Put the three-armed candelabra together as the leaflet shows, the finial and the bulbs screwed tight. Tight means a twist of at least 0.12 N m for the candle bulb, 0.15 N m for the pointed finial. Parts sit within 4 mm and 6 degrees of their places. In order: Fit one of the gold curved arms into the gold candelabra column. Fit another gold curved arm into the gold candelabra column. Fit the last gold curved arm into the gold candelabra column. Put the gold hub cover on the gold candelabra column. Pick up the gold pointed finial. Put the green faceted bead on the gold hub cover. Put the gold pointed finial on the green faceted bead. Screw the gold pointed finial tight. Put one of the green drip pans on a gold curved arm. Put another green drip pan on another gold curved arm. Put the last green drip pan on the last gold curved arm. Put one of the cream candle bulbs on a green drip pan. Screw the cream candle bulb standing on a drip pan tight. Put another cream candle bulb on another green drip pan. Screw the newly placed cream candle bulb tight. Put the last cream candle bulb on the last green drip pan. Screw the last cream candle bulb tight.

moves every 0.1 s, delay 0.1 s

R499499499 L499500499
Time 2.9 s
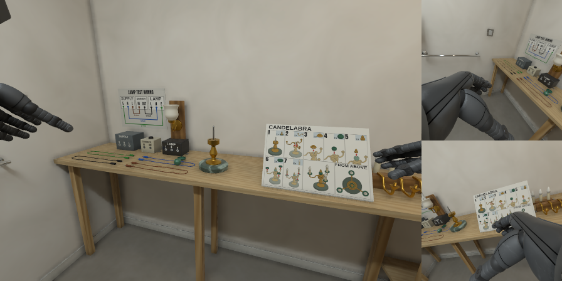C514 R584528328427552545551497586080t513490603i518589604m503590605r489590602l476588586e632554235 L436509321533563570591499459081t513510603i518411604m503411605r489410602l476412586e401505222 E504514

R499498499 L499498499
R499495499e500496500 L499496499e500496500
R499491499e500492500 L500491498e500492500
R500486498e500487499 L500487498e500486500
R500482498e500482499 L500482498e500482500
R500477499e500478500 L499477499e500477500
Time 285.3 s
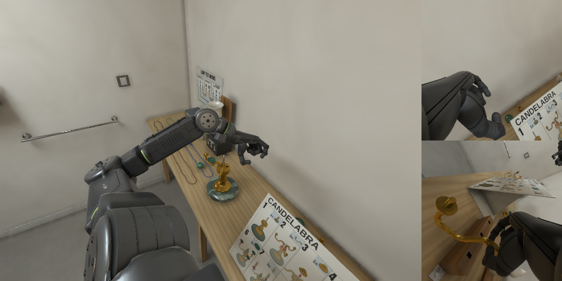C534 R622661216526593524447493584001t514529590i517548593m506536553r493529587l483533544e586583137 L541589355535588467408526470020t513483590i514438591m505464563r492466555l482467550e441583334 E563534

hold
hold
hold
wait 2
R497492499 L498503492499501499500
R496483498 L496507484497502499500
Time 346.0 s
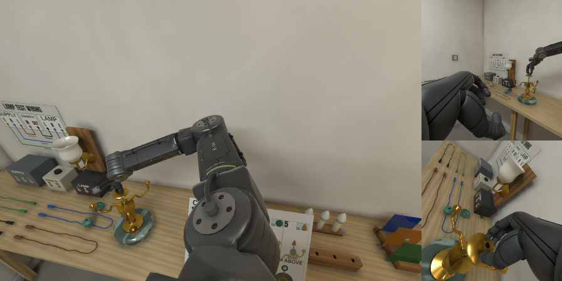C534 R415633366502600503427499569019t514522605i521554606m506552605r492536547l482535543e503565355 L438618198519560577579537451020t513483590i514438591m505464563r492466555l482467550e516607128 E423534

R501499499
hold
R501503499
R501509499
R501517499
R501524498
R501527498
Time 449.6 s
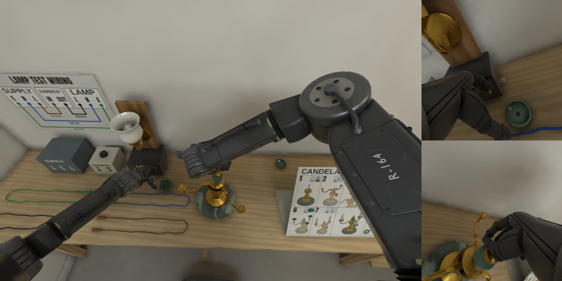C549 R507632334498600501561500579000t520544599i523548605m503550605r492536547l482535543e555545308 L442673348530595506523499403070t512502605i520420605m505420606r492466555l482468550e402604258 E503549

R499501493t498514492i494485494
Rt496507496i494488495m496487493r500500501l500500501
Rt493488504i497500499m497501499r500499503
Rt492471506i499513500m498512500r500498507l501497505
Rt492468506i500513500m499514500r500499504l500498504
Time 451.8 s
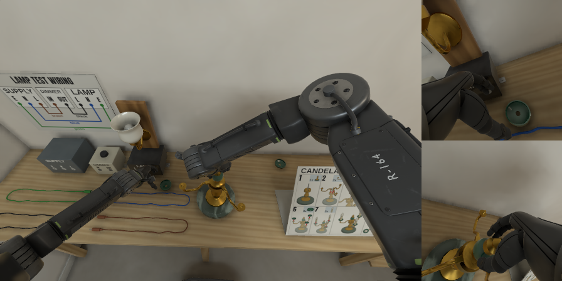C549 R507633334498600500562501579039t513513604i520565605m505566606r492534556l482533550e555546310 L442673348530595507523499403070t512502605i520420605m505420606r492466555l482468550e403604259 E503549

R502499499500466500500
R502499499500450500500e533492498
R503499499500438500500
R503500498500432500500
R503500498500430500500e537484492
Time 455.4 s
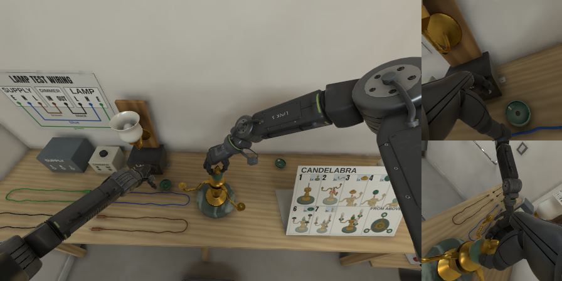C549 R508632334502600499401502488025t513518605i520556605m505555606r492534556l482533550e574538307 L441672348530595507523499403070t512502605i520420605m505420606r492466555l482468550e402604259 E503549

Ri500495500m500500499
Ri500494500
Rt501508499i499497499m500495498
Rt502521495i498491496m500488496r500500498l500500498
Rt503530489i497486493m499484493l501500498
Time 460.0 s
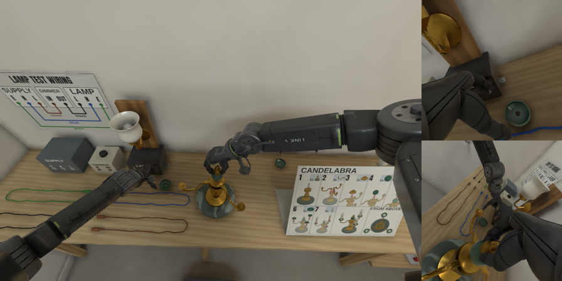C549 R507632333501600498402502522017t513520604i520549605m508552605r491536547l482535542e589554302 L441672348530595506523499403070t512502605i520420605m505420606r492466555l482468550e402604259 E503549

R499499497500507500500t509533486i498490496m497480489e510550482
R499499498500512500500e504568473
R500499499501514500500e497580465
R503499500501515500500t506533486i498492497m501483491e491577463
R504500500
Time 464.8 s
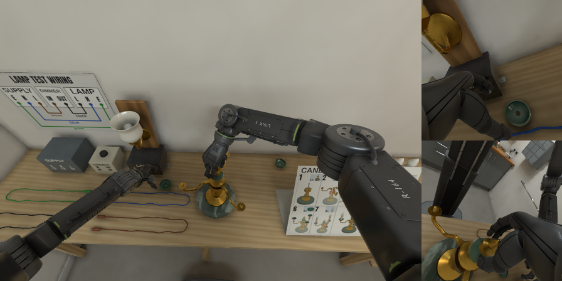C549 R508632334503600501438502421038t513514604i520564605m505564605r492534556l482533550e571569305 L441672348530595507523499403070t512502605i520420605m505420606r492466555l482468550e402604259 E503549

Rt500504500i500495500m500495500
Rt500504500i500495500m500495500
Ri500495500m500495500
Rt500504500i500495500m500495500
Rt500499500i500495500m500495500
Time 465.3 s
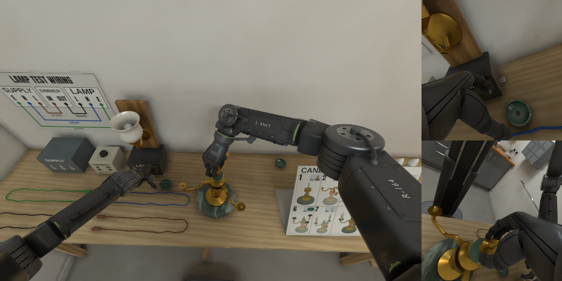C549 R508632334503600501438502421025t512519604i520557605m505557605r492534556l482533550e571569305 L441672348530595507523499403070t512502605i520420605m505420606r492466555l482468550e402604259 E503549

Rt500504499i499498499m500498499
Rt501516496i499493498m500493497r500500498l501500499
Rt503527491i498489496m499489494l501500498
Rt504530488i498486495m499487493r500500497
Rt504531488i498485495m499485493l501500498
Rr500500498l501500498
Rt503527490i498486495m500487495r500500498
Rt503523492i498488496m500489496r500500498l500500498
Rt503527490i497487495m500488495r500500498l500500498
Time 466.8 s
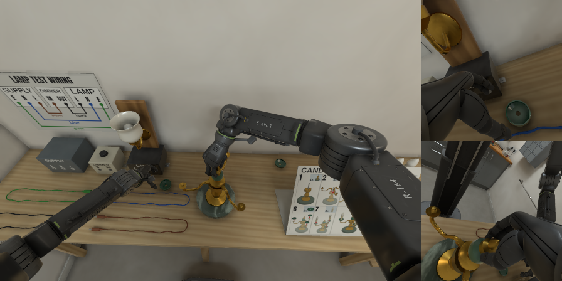C549 R508632334503600501435502424018t511522604i519553605m504552605r492534548l482534544e572569305 L442672348530595507523499403070t512502605i520420605m505420606r492466555l482468550e402604259 E503549

R501500499500515500500r500501499l500501499
R501500499500510500500
hold
hold
Rt509533486i497485494r499501499
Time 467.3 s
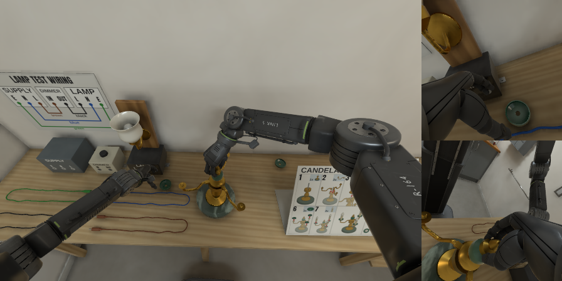C549 R508632334503600500424502435017t508522604i520552605m504552605r492535547l482535543e576565305 L441672348530595507523499403070t512502605i520420605m505420606r492466555l482468550e402604259 E503549

hold
R501500499500501500500
R501500499500506500500
R501500499500512500500t510533485
R501500499501516500500
R501500499501517500500
R501499499500513500500
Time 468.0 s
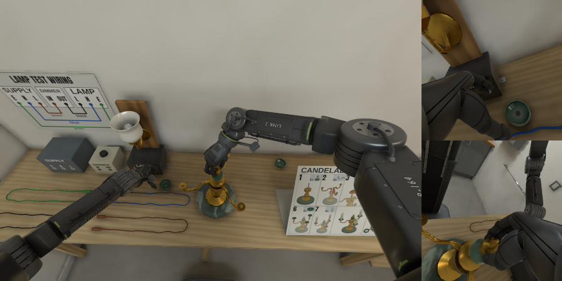C549 R508632334503600500419502441017t508522604i520552605m504553605r491536547l482535543e578565305 L441672348530595507523499403070t512502605i520420605m505420606r492466555l482468550e402604259 E503549

Rt513532485i497484493m500485493
hold
Rt515532486m500484493
hold
Rt516532485
R500500499501504500500
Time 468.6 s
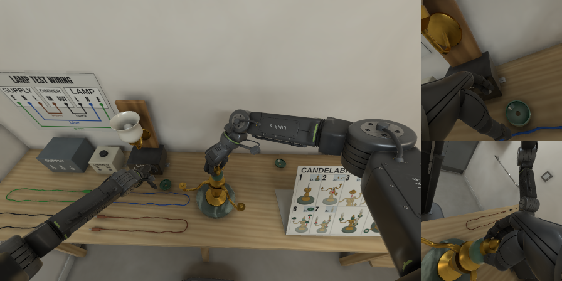C549 R508632334502600499412502452017t506523604i520552605m504553605r491536547l482535543e581564304 L441672348530595507523499403070t512502605i520420605m505420606r492466555l482468550e402604259 E503549

R500500499501508500500
R501499498501513500500
R501499498500515500500t517533484
R501499498500514500500
hold
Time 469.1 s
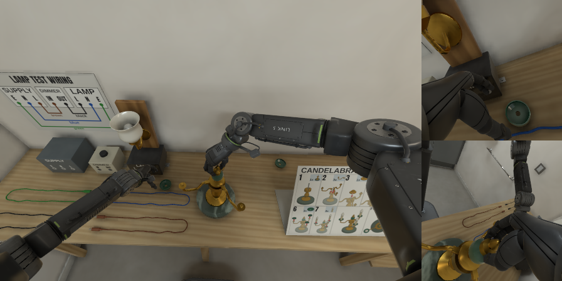C549 R508632334502600499407502463017t506523603i520552605m504553605r491536547l482535543e583563303 L441672348530595506523499403070t512502605i520420605m505420606r492466555l482468550e402604259 E503549

Rt519533484i497483493
hold
Rt519533484i496482492m501487493
Ri494481492m501488494
R502499496500501500500
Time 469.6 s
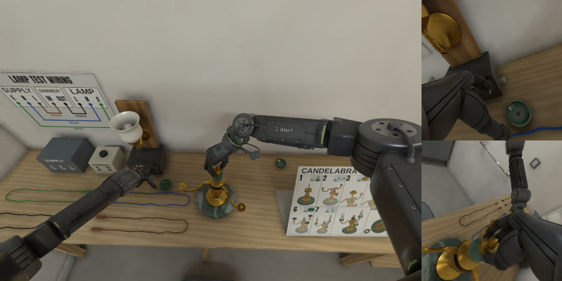C549 R508632334502600500405502469015t508524603i523552605m504550604r491536547l482535543e584563302 L442672348530595506523499403070t512502605i520420605m505420606r492466555l482468550e402604258 E503549

R502499496500505500500
R502500496500510500500
R502500495500514500500t517532484i500481492m500492496
R503499493500515500500
R502499493499511500500e503493500
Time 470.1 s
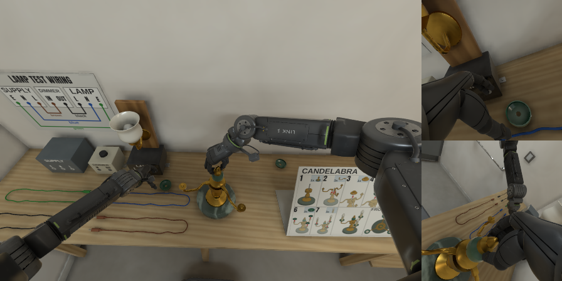C549 R508632334502600500403502477014t509524604i517554605m504548603r491536547l482535543e586562301 L442672348530595506523499403070t512502605i520420605m505420606r492466555l482468550e402604258 E503549

Ri497478491
hold
hold
Ri496477490m501494497
hold
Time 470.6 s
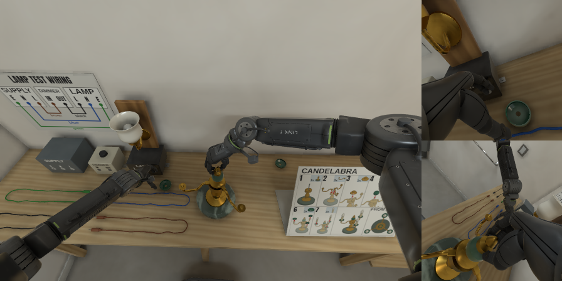C549 R508632334502600499401502486013t510525603i521554605m504547603r491536547l482535543e587560301 L442672348530595506523499403070t512502605i520420605m505420606r492466555l482468550e402603258 E503549

Rt510516495i498488496m500497499
Rt499500500i501500500m499500500
Rt500499500i501501500m499501500
Rt501499500i501502500m500501500
Rt504499500i501502500m500501499
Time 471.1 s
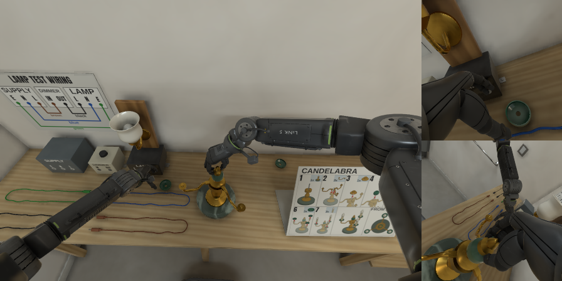C549 R508632334502600499401502486018t506522603i520555605m504550604r491536547l482535543e587560301 L442672348530595506523499403070t512502605i520420605m505420606r492466555l482468550e402603258 E503549

Rt504499500i501503500m500501499
Rt506494500i500508500m500510500r500500502l500500502
Rt506493500i499507500m501513500r500499503l500499503
Rm501514501r500498506l501498505
Rt501498501m501506501r500500504l500499503
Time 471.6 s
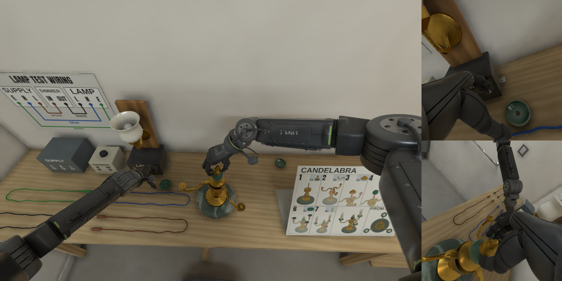C549 R508632334502600499401502486035t512515604i520563606m504562604r491535549l482534545e587560302 L441672348530595507523499403070t512502605i520420605m505420606r492466555l482468550e402604259 E503549

R501496499t499501501m501500501r500500502l500500503
R501490499r500500502l500500502
R501482499t500501500r500500502
R500475499
R500469499r500500502l501500501
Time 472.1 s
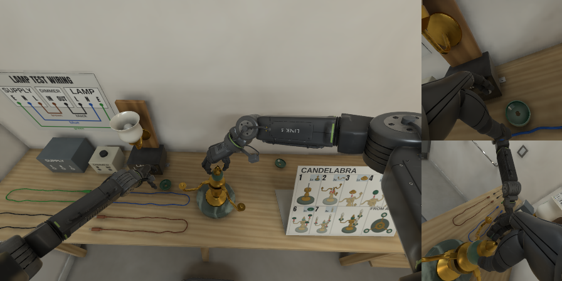C549 R508629334502600499401502486036t512515605i520564606m505564605r491534554l482533549e587559302 L441672348530595507523499403070t512502605i520420605m505420606r492466555l482468550e402604259 E503549

R500465499
R500467499
R500472499
R500480499
hold
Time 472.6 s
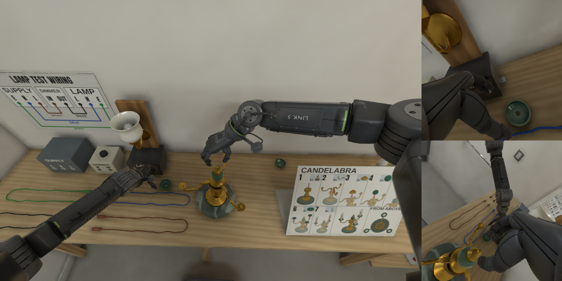C549 R507617334502600499401502486036t513515604i520564606m505564605r491534555l482533550e589552302 L441672348530595507523499403070t512502605i520420605m505420606r492466555l482468550e402604259 E503549

hold
hold
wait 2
R499498498500500502500
R494495498500500506500
R486489498500501514500
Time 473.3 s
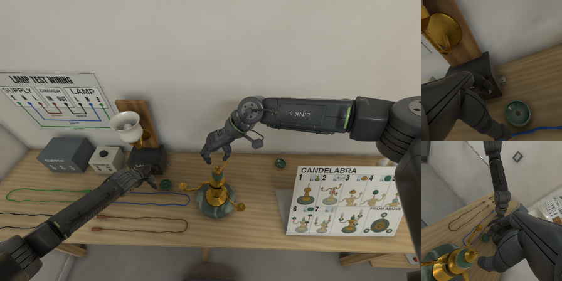C549 R507614334502600498401501486036t513515604i520564606m505564605r491534555l482533550e589550302 L441672348530595507523499403070t512502605i520420605m505420606r492466555l482468550e402604259 E503549

R479481500501502522500
R475471504502504531500
R478461512503508538500
R486451522505513544500
R503444535508521547500e523547474
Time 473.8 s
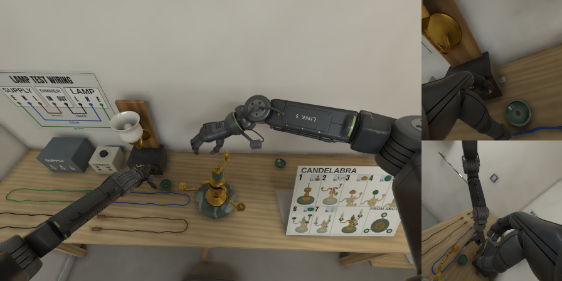C549 R497604336466594501407466490036t513515604i520564606m505564605r491534555l482533550e593558299 L441672348530595507523499403070t512502605i520420605m505420606r492466555l482468550e402604259 E503549

R526440549511530547500e526549466
R555442561513539544500e529549458
R588450568513548539500e530548451
R622464569511555531500e531544444
R651480562508561522500e530538438
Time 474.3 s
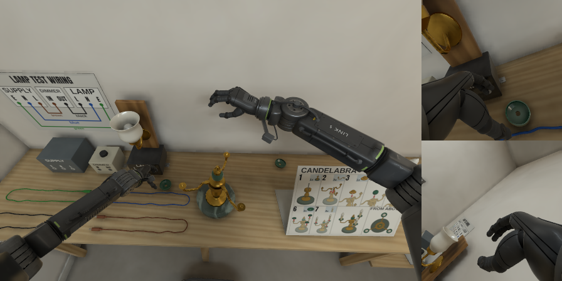C549 R507582356428560534440421513036t513515604i520564606m505564605r491534555l482533550e604576286 L441672348530595507523499403070t512502605i520420605m505420606r492466555l482468550e402604259 E503549

R672495546503563512500e530530434
R683508525497563503500e528520433
R683515503492559496500e527510434
R674518482486553490500e525500437
R658516466482546486500e522493442
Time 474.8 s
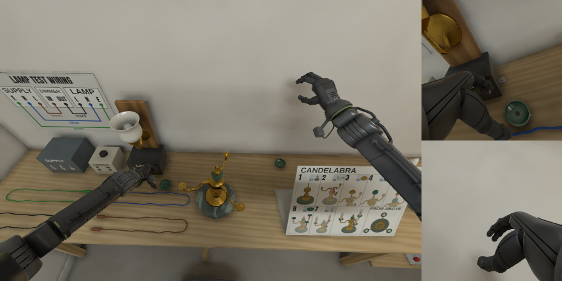C549 R581579376476550583482413546036t513515604i520564606m505564605r491534555l482533550e617586260 L441672348530595507523499403070t512502605i520420605m505420606r492466555l482468550e401604259 E503549

R636511455479538484500e519487449
R613504450478529483500e517482456
R589498450478522484500e515478463
R568493454479515485500e512477471
R550490460480510487500e510477478
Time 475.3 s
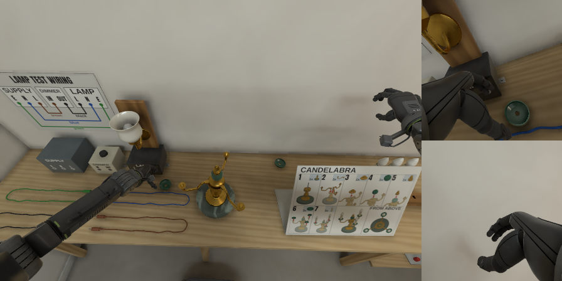C549 R630583361521569569493430571036t513515604i520564606m505564605r491534555l482533550e626580240 L441672349530595507523499403070t512502605i520420605m505420606r492466555l482468550e401604260 E503549

R535489467483506489500e508479484
R523490474486503491500e506483489
R513491481490501493500
R507494488493501496500
hold
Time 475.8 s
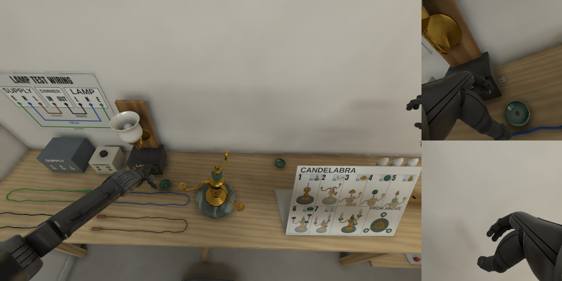C549 R646580347538578550490449586036t513515604i520564606m505564605r491534555l482533550e629573232 L441672349530595507523499403070t512502605i520420605m505420606r492466555l482468550e402604260 E503549

hold
R500498498
R499498499500500499500
hold
Li500501500
R499499498 L502503500t500496500i500504500m500504500
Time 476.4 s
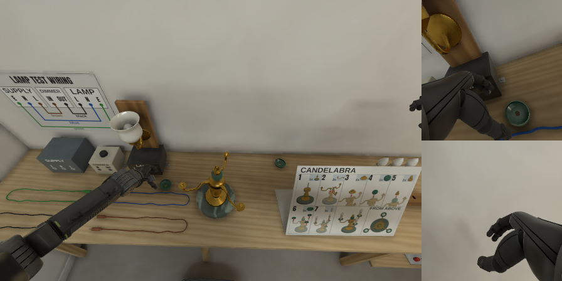C549 R646579346539578548490452587036t513515604i520564606m505564605r491534555l482533550e629571232 L441672349530595507523499403070t512502605i520420605m505420606r492466555l482468550e402604260 E503549

L505509501
L509516502501500500500t500499500i499500500m500500499
L512521502t500495500i500503500m500502499l501500499
L512524502t500501500i499500500m500500499l501500500
L511525502t500495500i500503500m500504500
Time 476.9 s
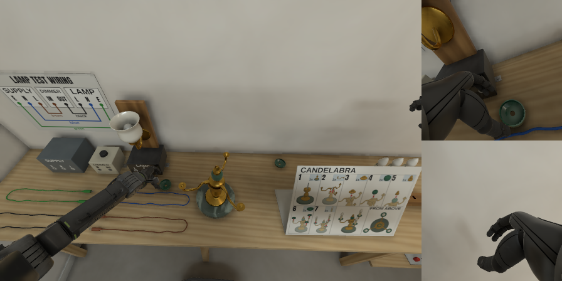C549 R646580346540578548490452587036t513515604i520564606m505564605r491534555l482533550e629572232 L444677350530595507523500403062t512497605i520424605m505423605r492466555l482468550e405606261 E503549

L509524502t500501500i500499500m500501501
L508521501
L506518500i500499500m500499500
L504514500
L503510499
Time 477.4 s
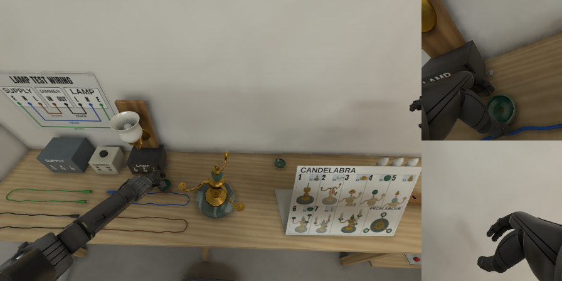C549 R646580346540578548490452587036t513515604i520564606m505564605r491534555l482533550e629572232 L448686351530595507523500403061t512497605i520424605m505424605r492466555l483468550e412611263 E503549

hold
L500502499
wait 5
L499500499
hold
hold
hold
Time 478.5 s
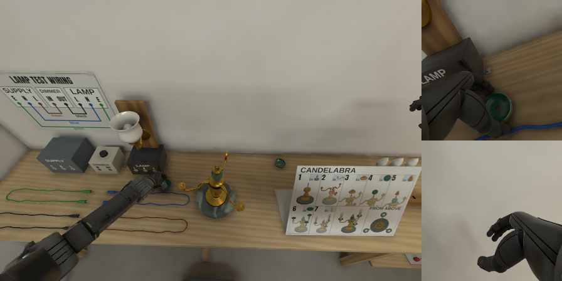C549 R646580346540578548490452587036t513515604i520564606m505564605r491534555l482533550e629572232 L448689351530595507523500403062t512498605i520424605m505424605r492466555l483468550e415612263 E503549

Lt500498500i500503500m500504500
Lt500497500i500504500m500505500
Li500504500m500505500
Lt500497500i500505500m500505500
Lt500497500i500505500m500505500
Lt500497500i500505500m500505500
Lt500497500i500505500m500505500
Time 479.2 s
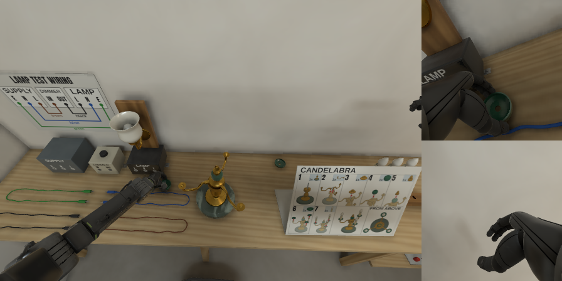C549 R646580346540578548490452587036t513515604i520564606m505564605r491534555l482533550e629572232 L448689351530595507523500403051t512494605i520430605m505431605r492466555l483468550e415612263 E503549

Lt500499500i500501500m500501500
Lt500493500i500502500m500502500r500500499l500499499
Lt501486499i500504499m500504499r500500497l500500498
L499497499t501484498i500506499m500506498
L499490499t501484498i499508499m500508498l501500498
L499480499i499509499m500510498r500500498l501500498
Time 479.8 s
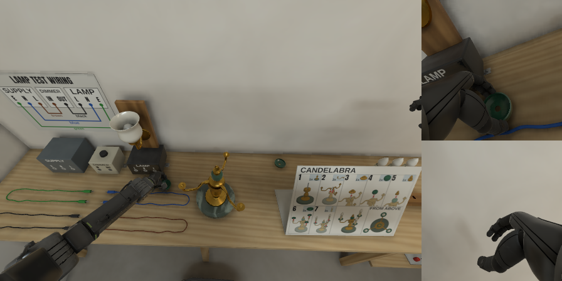C549 R646580346540578548490452587036t513515604i520564606m505564605r491534555l482533550e629572232 L448688351530595507523500403048t513492605i520432605m505433605r492466553l482467548e415612263 E503549

L499470499r500500498
L498464499r500500498l500500498
L499465500
L499472499t500484498m500508498r500500498l500500498e485490500
L499483499
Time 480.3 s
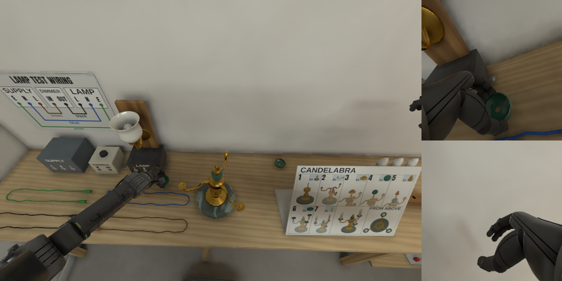C549 R646580346540578548490452587036t513515604i520564606m505564605r491534555l482533550e629572232 L448678351530595507523500403047t513493604i520433605m505434605r492466551l483467546e409609261 E503549

hold
Lr500499498l500499499
hold
hold
L503492497500501500500
